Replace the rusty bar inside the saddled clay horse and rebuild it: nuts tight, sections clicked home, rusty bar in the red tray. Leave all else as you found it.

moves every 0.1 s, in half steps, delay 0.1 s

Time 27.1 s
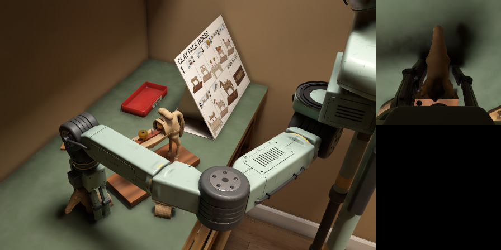C537 R438690420500600500431500572067e515630373

hold
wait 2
R501470502
R504438503
R507412506
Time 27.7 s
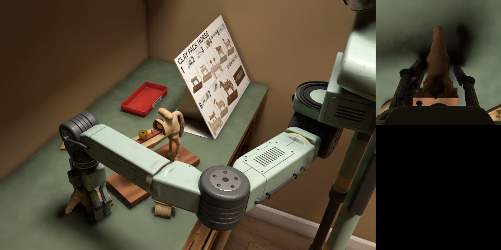C537 R438688420500600500431500572068e515629373

R511400510500500500503
R519396517500500500503
R527400525
R538402533
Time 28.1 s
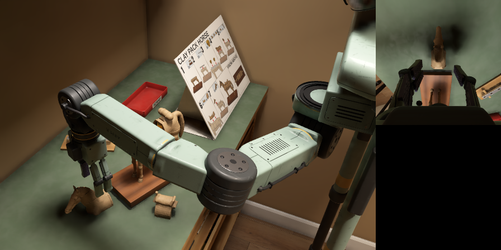C537 R441667422499600500430500572071e517619374

R546408540
R554418548
R561428555501500497503
R568440563e514456511
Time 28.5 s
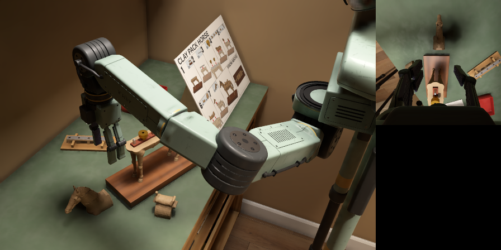C537 R451647431499600500431500572071e519608376

R572452568
R577464570
R581474572502500499503
R579488573
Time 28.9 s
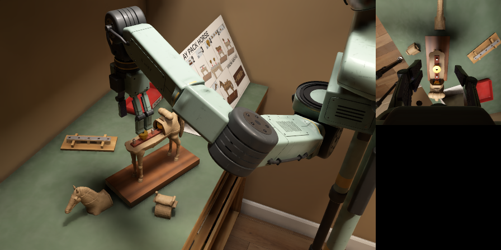C537 R467635445499600500430500572074e522599378

R579498573501500497503
R567508561
R547514544e478516510
R525512526e476526505
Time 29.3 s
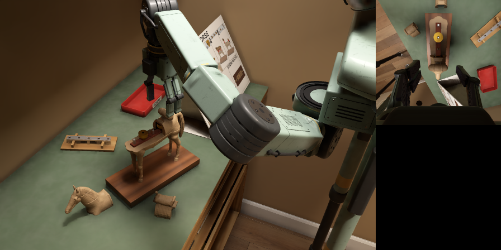C537 R483634459499600500430500572080e522595381

Re487514502
hold
R500500500500500500500
hold
